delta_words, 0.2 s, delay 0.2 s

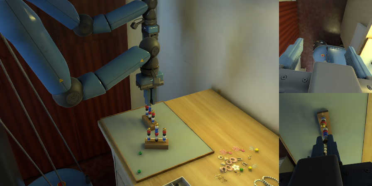R 24 573 893, 0 100 0, 91 0 41, 11. L 37 498 1265, 0 100 0, 37 0 -93, 94. Base. Camera 695, -1 51 86, 100 3 0

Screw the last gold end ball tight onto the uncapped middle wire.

R down 3 cw 33 close 3
